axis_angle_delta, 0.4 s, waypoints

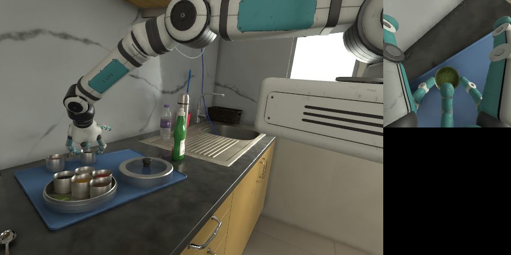R 835 205 908, 50 -28 -82, -87 -19 -46, 100, tips 0 -118 127, 112 -36 130, 21 27 148, 12 -17 93, -32 -11 147. Base. Camera 7 502 1204, 68 -70 -22, -70 -71 9

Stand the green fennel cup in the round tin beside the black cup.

position: 0.0 0.0 1.7; gripper: 8.5; thumb: 0.0 0.0 0.1; index: 0.0 0.0 0.0; middle: -0.8 -0.5 -0.3; ring: 0.0 0.0 0.1; little: 0.9 0.6 -0.3
base: 0.0 0.0 0.0
